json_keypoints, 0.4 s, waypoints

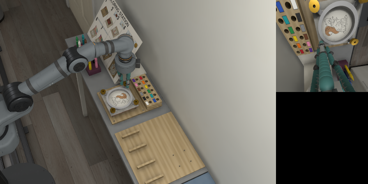R 724 80 918, 3 2 -100, -83 -56 -3, 24. Base. Camera 299 -895 2295, 27 53 -81, 91 -41 4
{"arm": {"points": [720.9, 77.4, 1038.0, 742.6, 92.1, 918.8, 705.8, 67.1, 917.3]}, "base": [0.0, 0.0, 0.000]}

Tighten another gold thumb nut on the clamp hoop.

{"arm": {"points": [722.0, 77.6, 1037.9, 735.8, 76.1, 918.3, 717.3, 83.6, 917.7]}, "base": [0.0, -0.6, 0.000]}
